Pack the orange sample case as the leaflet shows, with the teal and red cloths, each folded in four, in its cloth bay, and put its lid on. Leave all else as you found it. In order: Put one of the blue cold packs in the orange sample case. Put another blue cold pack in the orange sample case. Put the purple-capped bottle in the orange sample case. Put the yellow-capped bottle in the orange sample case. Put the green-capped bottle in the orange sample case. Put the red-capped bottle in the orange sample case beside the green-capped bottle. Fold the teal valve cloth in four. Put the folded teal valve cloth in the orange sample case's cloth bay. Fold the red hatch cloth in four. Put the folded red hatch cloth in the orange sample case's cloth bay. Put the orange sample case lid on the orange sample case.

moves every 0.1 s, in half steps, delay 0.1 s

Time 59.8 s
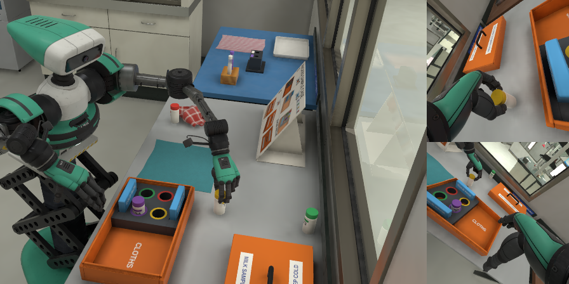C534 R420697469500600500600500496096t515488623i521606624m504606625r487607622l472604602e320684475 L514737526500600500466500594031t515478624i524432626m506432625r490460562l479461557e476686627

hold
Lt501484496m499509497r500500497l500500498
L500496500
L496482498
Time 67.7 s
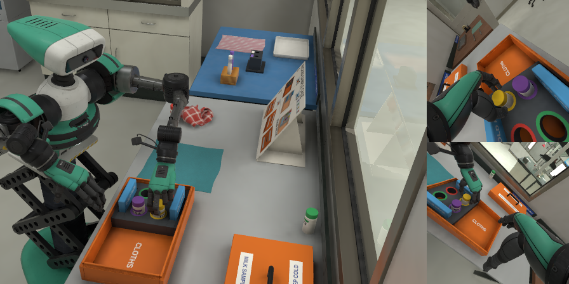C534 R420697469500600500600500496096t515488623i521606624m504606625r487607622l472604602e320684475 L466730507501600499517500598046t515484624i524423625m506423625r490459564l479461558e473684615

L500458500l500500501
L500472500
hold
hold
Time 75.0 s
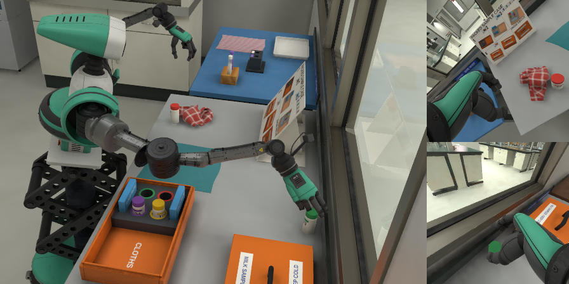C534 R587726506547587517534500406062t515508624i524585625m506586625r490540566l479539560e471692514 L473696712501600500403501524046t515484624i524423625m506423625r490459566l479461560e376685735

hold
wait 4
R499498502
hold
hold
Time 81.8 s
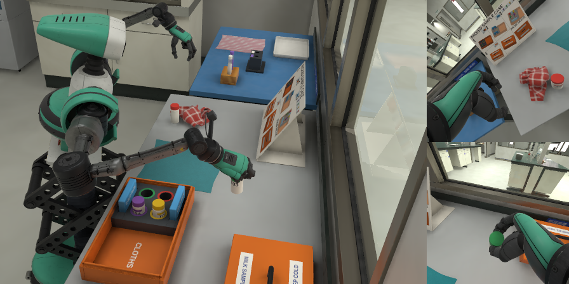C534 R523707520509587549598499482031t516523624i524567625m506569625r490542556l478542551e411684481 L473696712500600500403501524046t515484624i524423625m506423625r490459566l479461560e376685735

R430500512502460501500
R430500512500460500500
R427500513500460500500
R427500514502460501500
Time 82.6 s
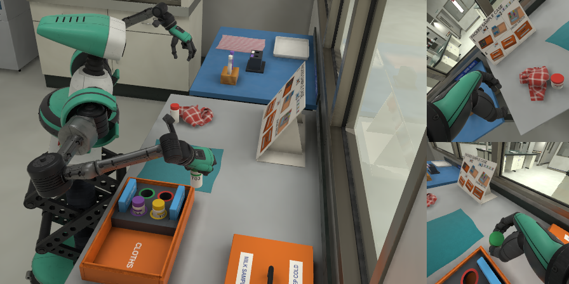C534 R493707525483587546594499535031t516523624i524567625m506569625r490542556l478542551e398686482 L473696712500600500403500524046t515484624i524423625m506423625r490459566l479461560e376685735

R427500513502460501500
R427500513500460500500
R428500515499460502500
R428500515501460503500
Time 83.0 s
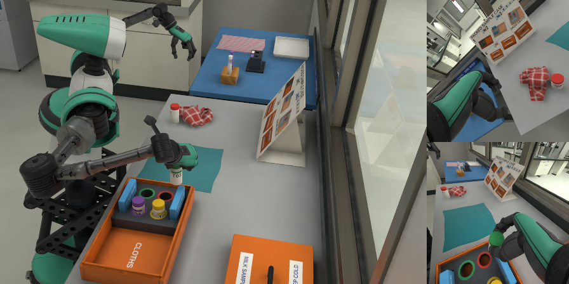C534 R477707528471587540580499560031t516523624i524567625m506569625r490542556l478542551e393688483 L473696712501600500403501524046t515484624i524423625m506423625r490459566l479461560e376685735

R428500515502462501500
R431506514500466500500e480512507
R436514512499472502500
R450518509501482503500
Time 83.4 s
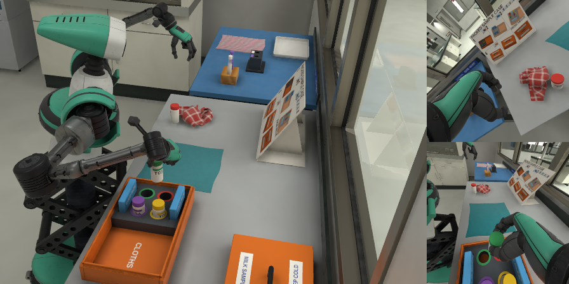C534 R461708531462587530561499579031t516523624i524567625m506569625r490542556l478542551e388690484 L473696712500600500403501524046t515484624i524423625m506423625r490459566l479461560e376685735

R467518506501492503500
R486512503500496500500
R496504500500498500500
hold
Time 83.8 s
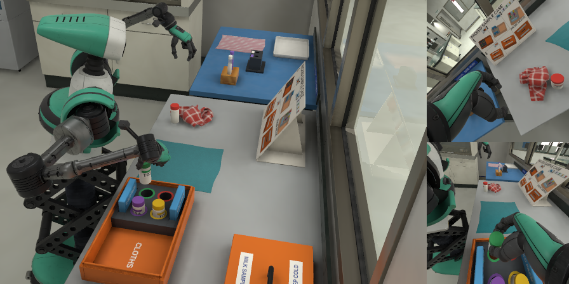C534 R454711532458587527554499584031t516523624i524567625m506569625r490542556l478542551e383691486 L473696712501600500403501524046t515484624i524423625m506423625r490459566l479461560e376685735

hold
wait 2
R502506501
R503516499501500498500
R503528499502500496500
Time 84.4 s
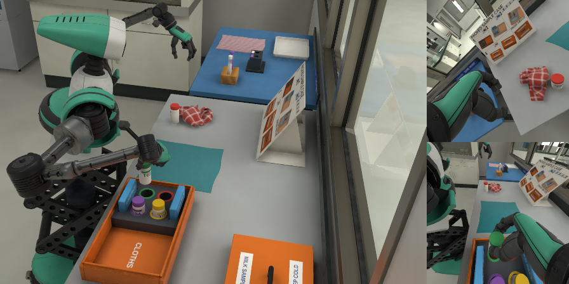C534 R454712532458587527554499584031t516523624i524567625m506569625r490542556l478542551e383691486 L473696712501600500403501524046t515484624i524423625m506423625r490459566l479461560e376685735

R501538498
R501534498
R501524498
hold
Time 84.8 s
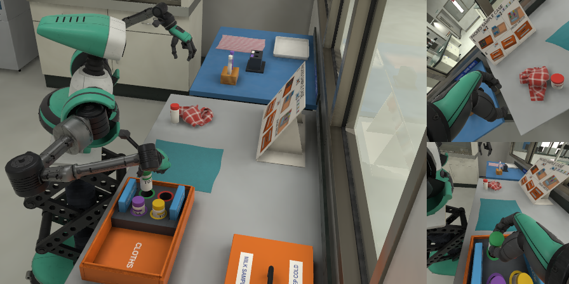C534 R454719532459587528554498584031t516523624i524567625m506569625r490542556l478542551e381691487 L473696712501600500403501524046t515484624i524423625m506423625r490459566l479461560e376685735

R500502500
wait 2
R500500500
R499504497503500499500
R499506497
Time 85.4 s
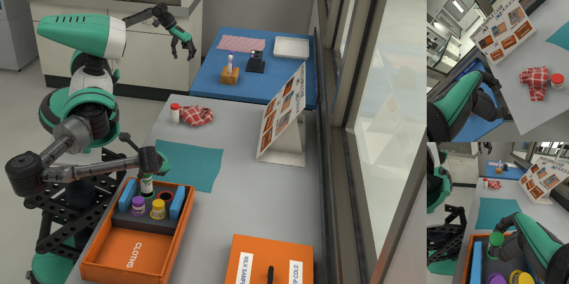C534 R454721532460587528554498584031t516523624i524567625m506569625r490542556l478542551e381691487 L473696712501600500403501524046t515484624i524423625m506423625r490459566l479461560e376685735

R499508497
R501508498
R500510500
R500510500
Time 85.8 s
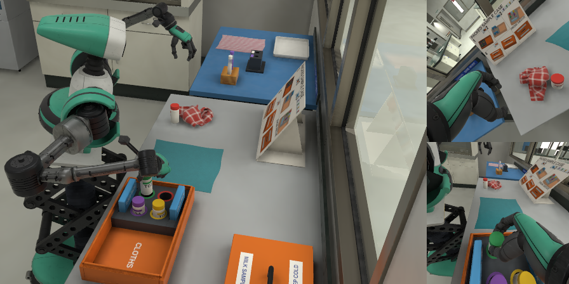C534 R454722531460587529554497584031t516523624i524567625m506569625r490542556l478542551e380691487 L473696712501600500403501524046t515484624i524423625m506423625r490459566l479461560e376685735

R500510500
R500510500
R500510500
R500510500e500508500
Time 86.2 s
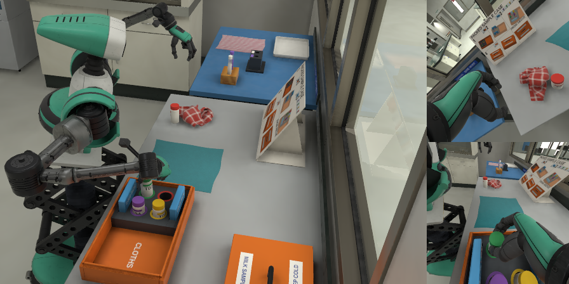C534 R454725531460587529554497584031t516523624i524567625m506569625r490542556l478542551e380691487 L473696712501600500403501524046t515484624i524423625m506423625r490459566l479461560e376685735

R500510500
R500508500
R500510500
R500510500
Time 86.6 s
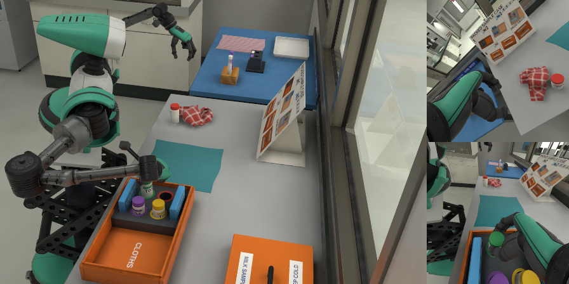C534 R454727531460587529554497584031t516523624i524567625m506569625r490542556l478542551e380692487 L473696712501600500403501524046t515484624i524423625m506423625r490459566l479461560e376685735

R500510500
R500508500
R500508500
R500510500
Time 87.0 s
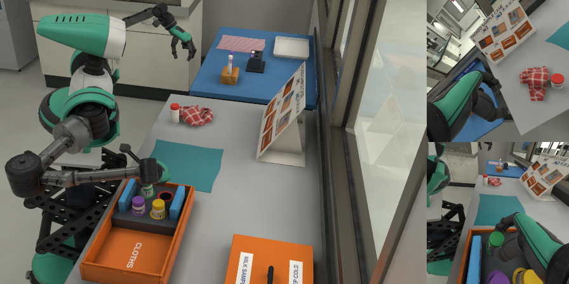C534 R454729531460587529554497584031t516523624i524567625m506569625r490542556l478542551e380692487 L473696712501600500403501524046t515484624i524423625m506423625r490459566l479461560e376685735

R500508500
R500506500
hold
hold
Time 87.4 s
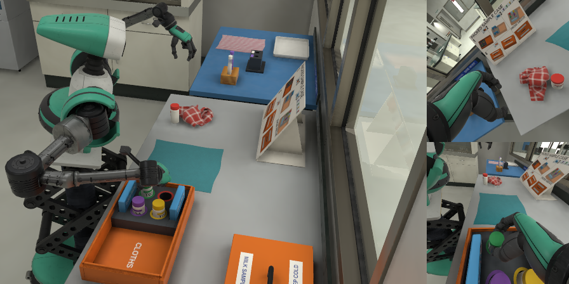C534 R454731531460587529554497584031t516523624i524567625m506569625r490542556l478542551e380692487 L473696712501600500403501524046t515484624i524423625m506423625r490459566l479461560e376685735

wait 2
R500502500
R500506500
R500508500
R500506500
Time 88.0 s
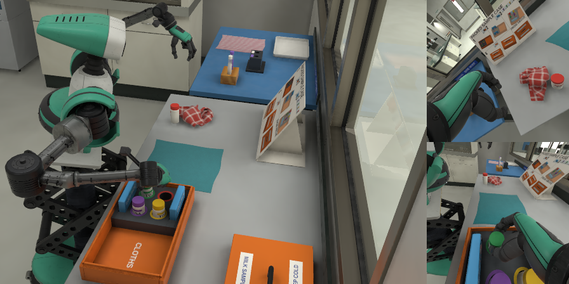C534 R454732531460587529554497584031t516523624i524567625m506569625r490542556l478542551e380691487 L473696712501600500403501524046t515484624i524423625m506423625r490459566l479461560e376685735

R500506500
hold
R500500500
hold
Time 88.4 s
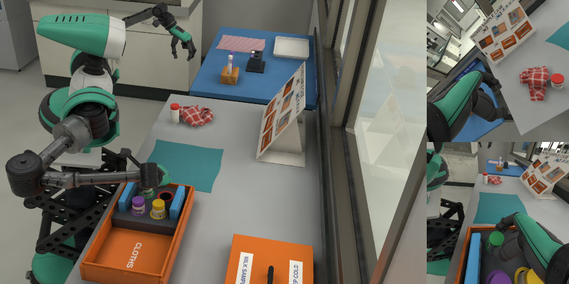C534 R454733532460587529554497584030t516523624i524567625m507569625r490542556l478542551e380691487 L473696712501600500403501524046t515484624i524423625m506423625r490459566l479461560e376685735

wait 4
Rt500519496i499491498m499490497r500501499
Rt500509498i500496499m499495499
Rt500499500i499500500m501500500r500499500
Rt500499500i500501500m501501500r500499500
R498500499t500499500i500502500m500502500
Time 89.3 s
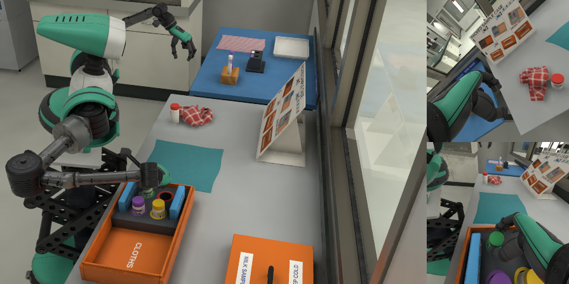C534 R454733532460587529554497584034t516521624i524569625m507570626r490542556l478542551e380691487 L473696712501600500403501524046t515484624i524423625m506423625r490459566l479461560e376685735

Rt500498500i500502500m500502500
Rt500496500i500504500m500504500
Rt499495500i500507500m500506500r500500503l500499504
Rt499497500r500499504l500499503
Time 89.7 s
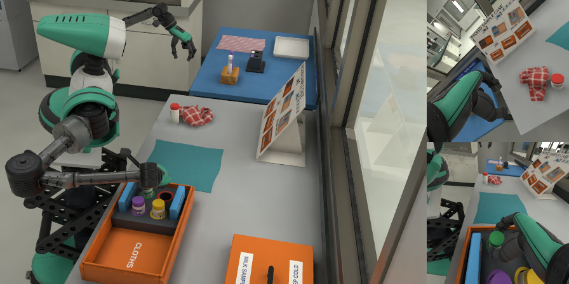C534 R454733531460587529554497584040t516518624i524572626m507574626r490542556l478541551e380691487 L473696712501600500403501524046t515484624i524423625m506423625r490459566l479461560e376685735

Rr500499507l501498506
Rl501499504
R497490501r500500504l500500503
R494476504r500500502l500500502
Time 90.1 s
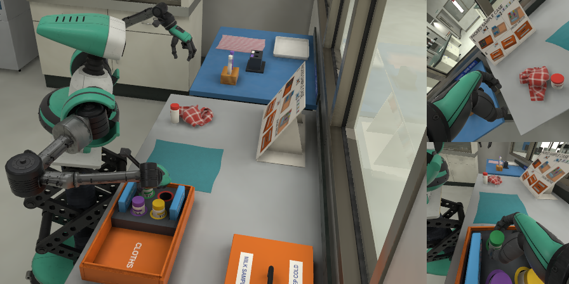C534 R454733531460587529554497584046t515516624i524577626m507578626r490540563l478539557e380691487 L473696712501600500403501524046t515484624i524423625m506423625r490459566l479461560e376685735

R488452508r500500502
R484430513t500499500i500501500
R488426528t500494500i500507500m500506500r500500501l501500501
R499436548t500492500i500508500m500508500
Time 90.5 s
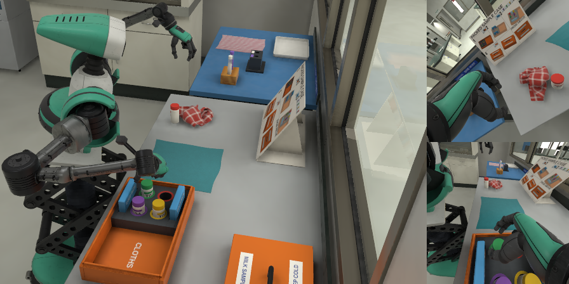C534 R452721534460587529554497584047t515516624i524578626m507578626r490540565l478539559e378691488 L473696712501600500403501524046t515484624i524423625m506423625r490459566l479461560e376685735

R514452569500502500500
R527468585e557500478
R534476595499502497500
R537478598499502497500
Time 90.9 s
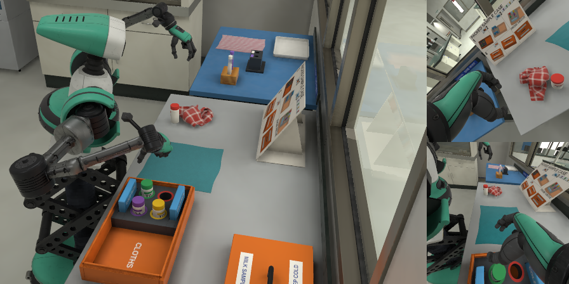C534 R456711552461588528554498584062t515508624i524585626m507586626r490540566l479539560e390690484 L473696712501600500403501524046t515484624i524423625m506423625r490459566l479461560e376685735

R537480598499504497500
R537480598
R537480598499504497500
R537480598499504497500
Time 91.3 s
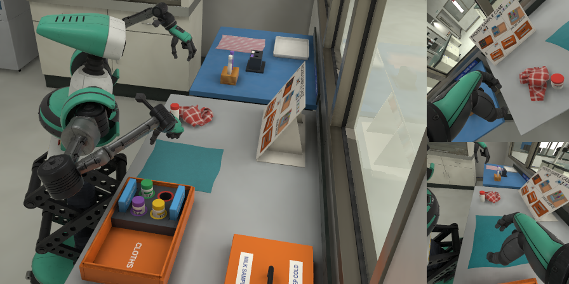C534 R463708570462589527555498583062t515508624i524585626m507586626r490540566l479539560e406687481 L473696712501600500403501524046t515484624i524423625m506423625r490459566l479461560e376685735

R532482598498504495500
R530484599496506494500
R518492601493510491500
R506502604488516486500e614486553
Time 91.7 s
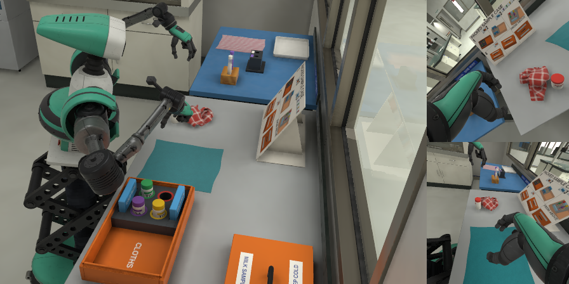C534 R470704591466590525558499581062t515508624i524585626m507586626r490540566l479539560e432685485 L473696712501600500403501524046t515484624i524423625m506423625r490459566l479461560e376685735

R494512606485520483500e613476567
R490516606483520480500e615464588
R487518607481522479500e615452614
R485518607481522479500e603444635
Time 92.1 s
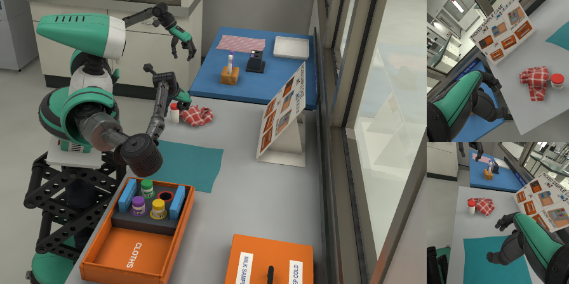C534 R469708615481597516569501572062t515508624i524585626m507586626r490540566l479539560e464677506 L473696712501600500403501524046t515484624i524423625m506423625r490459566l479461560e376685735

R487520607481522479500e586442656
R487520607481522479500e563438668
R490524606484518482500
R496528602488514486500
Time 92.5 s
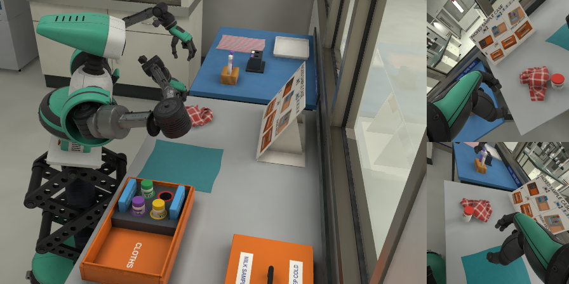C534 R467712635494600505578501562062t515508624i524585626m507586626r490540566l479539560e476667531 L473696712500600500403500524046t515484624i524423625m506423625r490459566l479461560e376685735

R504534599493510491500
R509540597e500502613
R510542593e496512596
R513540588e492516586
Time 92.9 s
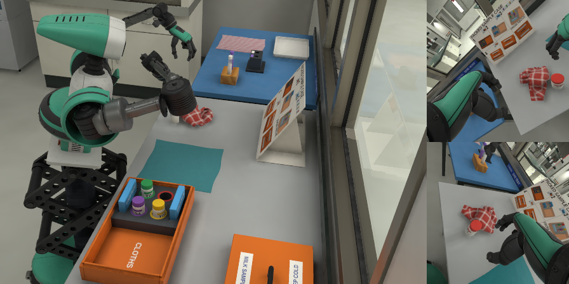C534 R468720658499600500582501558062t515508624i524585626m507586626r490540566l479539560e479665563 L473696712500600500403500524046t515484624i524423625m506423625r490459566l479461560e376685735

R511534567501500498500
R508522547
R505512524
hold
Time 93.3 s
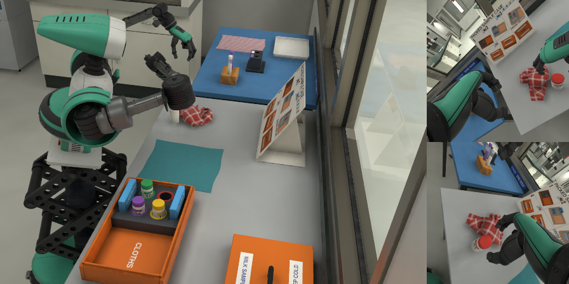C534 R469725669499600500582501558062t515508624i524585626m507586626r490540566l479539560e478668573 L473696712501600500403501524046t515484624i524423625m506423625r490459566l479461560e376685735

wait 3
R500500500
hold
hold
R501500498
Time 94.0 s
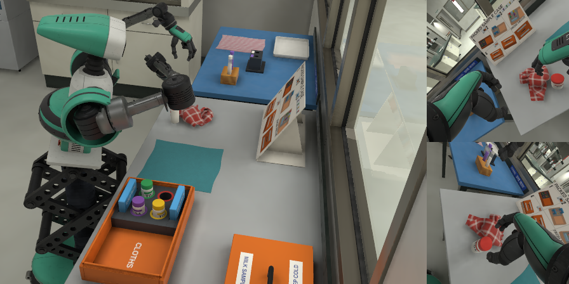C534 R469725669500600501582500558062t515508624i524585626m507586626r490540566l479539560e478668574 L473696712501600500403501524046t515484624i524423625m506423625r490459566l479461560e376685735

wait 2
R489502500
R481506499
R478514500
R478524500
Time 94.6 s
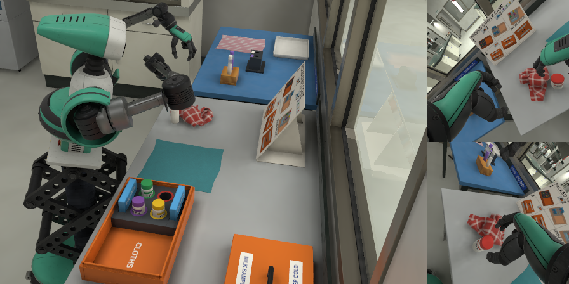C534 R468726669500600501582500558062t515508624i524585626m507586626r490540566l479539560e478668574 L473696712501600500403501524046t515484624i524423625m506423625r490459566l479461560e376685735

R487534501
R496538500
R498530499
R498520499
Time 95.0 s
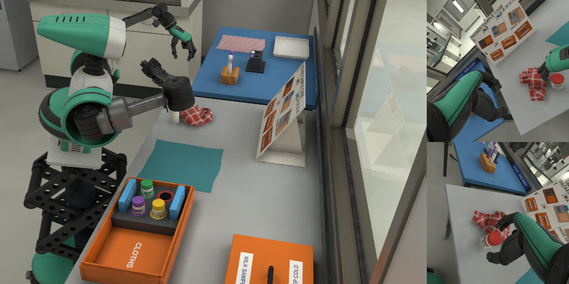C534 R465733669500600501582500558062t515508624i524585626m507586626r490540566l479539560e478671576 L473696712501600500403501524046t515484624i524423625m506423625r490459566l479461560e376685735

R500510500
hold
hold
hold
Rt500507500i500495500m500495500
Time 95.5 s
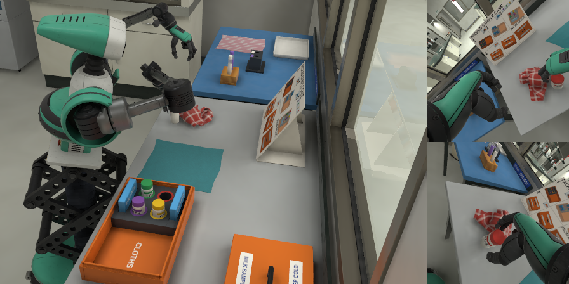C534 R465735669500600501582500558062t515508624i524585626m507586626r490540566l479539560e478673576 L473696712501600500403501524046t515484624i524423625m506423625r490459566l479461560e376685735

hold
Ri500495500m500495500
Rt500504500i500495500m500494500
Rt500504500i500495500m500494500
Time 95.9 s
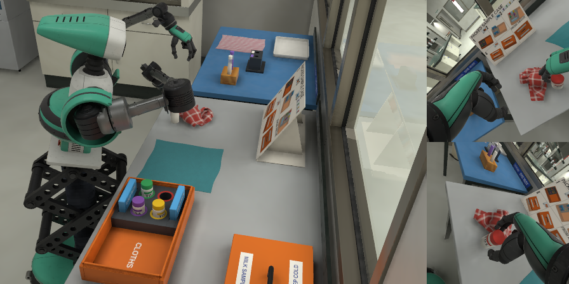C534 R465735669500600501582500558049t515515624i524579626m507579626r490540566l479539560e478673576 L473696712501600500403501524046t515484624i524423625m506423625r490459566l479461560e376685735

Ri500495500m500494500
Rt500504500i500495500m500494500
Rt500504500i500494500m500494500
Rt500504500i500494500m500494500
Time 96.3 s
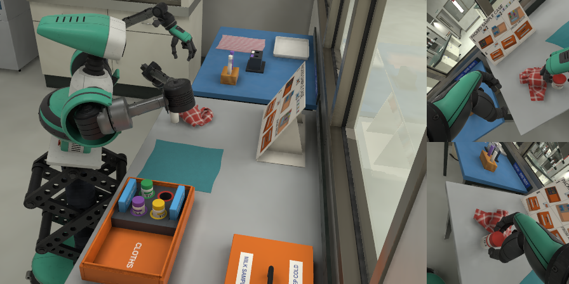C534 R465735669500600501582500558039t515519624i524573626m506573626r490540566l479539560e478673576 L473696712501600500403501524046t515484624i524423625m506423625r490459566l479461560e376685735

Rt500504500i500494500m500494500
Rt500499500i500494500m500499499
Rt500502500i500499500m500498499
Rt500511498i499496499m500495498r500500499l500500499
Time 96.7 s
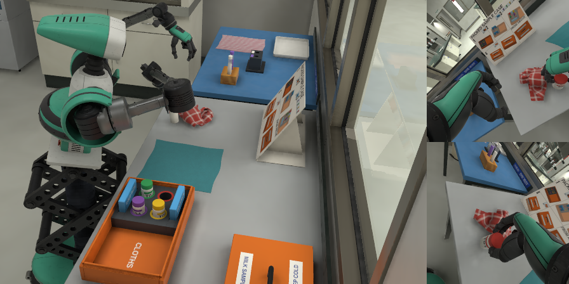C534 R465735669500600501582500558034t515519625i524567626m507569626r490540566l479539560e478673576 L473696712501600500403501524046t515484624i524423625m506423625r490459566l479461560e376685735

Rt501519496i499494498m499491498r500500497l500500497
Ri499493498
Ri499492498m500490497r500500497l501500497
Rr500500497l501501498
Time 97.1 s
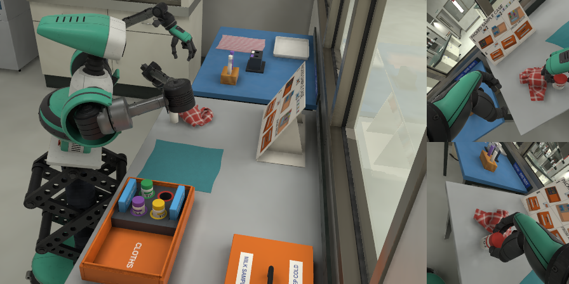C534 R465735669500600501582500558031t515522624i524567626m506569626r490540563l479539557e478673576 L473696712501600500403501524046t515484624i524423625m506423625r490459566l479461560e376685735

Rl501501498
Rr500500497l500500498
R499492497
R500478496r500501497l500500498e498486495
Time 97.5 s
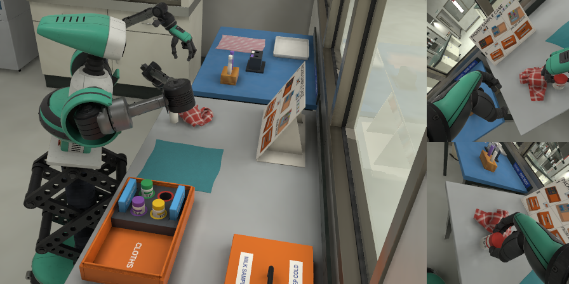C534 R465735669500600501582500558031t515522624i524567626m507568626r490540560l479540554e478673576 L473696712501600500403501524046t515484624i524423625m506423625r490459566l479461560e376685735

R499454491e496472490
R499428487
R499412482t501517496r500501498l500501498
R501404477t502520495i498491497m499489496
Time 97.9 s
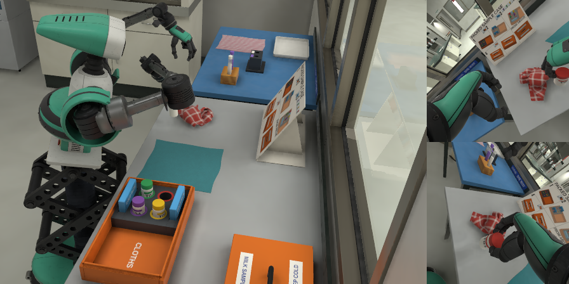C534 R465724667500600501582500558031t515522624i524567626m507568626r490541558l479540553e478668574 L473696712501600500403501524046t515484624i524423625m506423625r490459566l479461560e376685735

R500416463500494500500t502522495i498490497m499488496
R500440444498488499500t502523494i498489497r499501499l500501500e504476434
R502464423498482499500
R505484406499476502500m500488495
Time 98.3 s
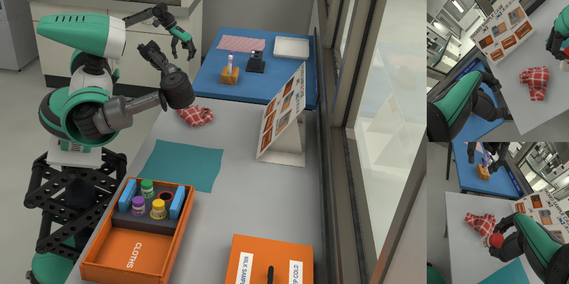C534 R465708658501600501578499562031t515522624i523567625m506568626r490542556l478542551e478662564 L473696712501600500403501524046t515484624i524423625m506423625r490459566l479461560e376685735

R505496396499474502500
R505500391499472502500
R504500393499472502500e477532369
R504502393499472502500e462536369
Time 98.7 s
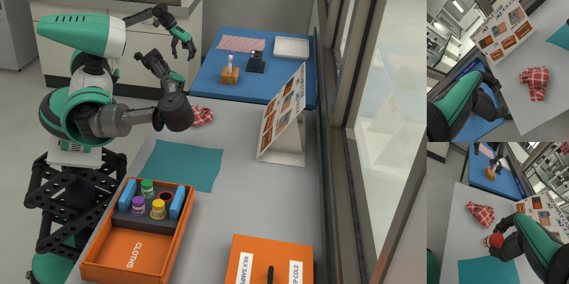C534 R466707636500600501565499576031t515522624i523567625m507568626r490543556l478542551e478667539 L473696712501600500403501524046t515484624i524423625m506423625r490459566l479461560e376685735

R504502393498472499500e448538372
R504500393499472502500e432542373
R504500393499472502500e416542380
R506500394499472502500e404540392
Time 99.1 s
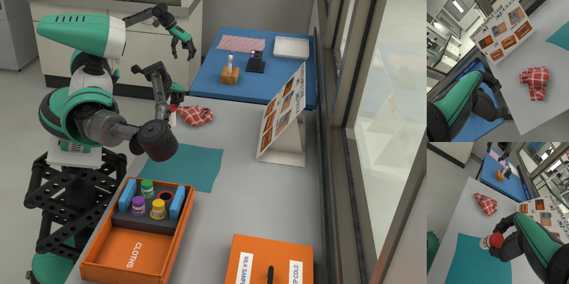C534 R467707613500600501548499588031t515522624i523567625m507568626r490543556l478542551e467675511 L473696712501600500403501524046t515484624i524423625m506423625r490459566l479461560e376685735

R508500395497472503500e398534407
R508498393499472502500
R502500392500472500500
R500502392499472502500
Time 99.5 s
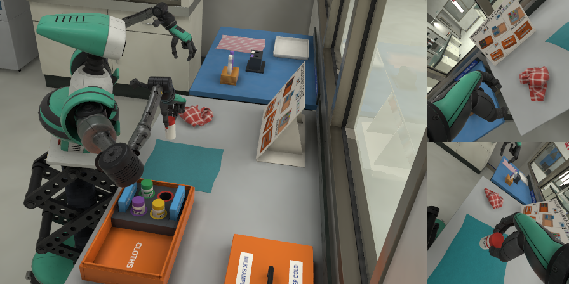C534 R468707590500600501529499596031t515522624i523567625m507568626r490543556l478542551e445682490 L473696712501600500403501524046t515484624i524423625m506423625r490459566l479461560e376685735

R502500392499472502500
R506500394499472502500
R506500394499472502500e426514486
R507500392499472502500
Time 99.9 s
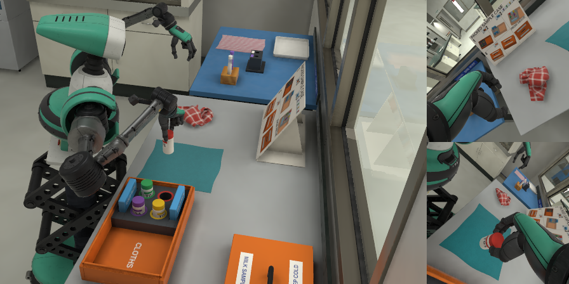C534 R468707565499600501507499600031t515522624i523567625m507568626r490543556l478542551e417685481 L473696712501600500403501524046t515484624i524423625m506423625r490459566l479461560e376685735

R505500391499472502500
R505500391497472501500
R505506396497474501500
R506516405497476501500
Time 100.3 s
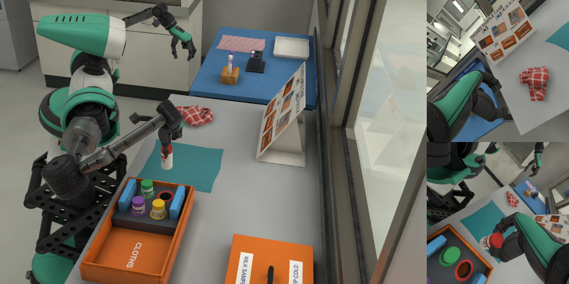C534 R469708542500600501487499599031t515522624i523567625m507568626r490543556l478542551e407687481 L473696712501600500403501524046t515484624i524423625m506423625r490459566l479461560e376685735

R504532419497480501500
R504552439499488502500
R504558460499494502500
R500548478e487506501
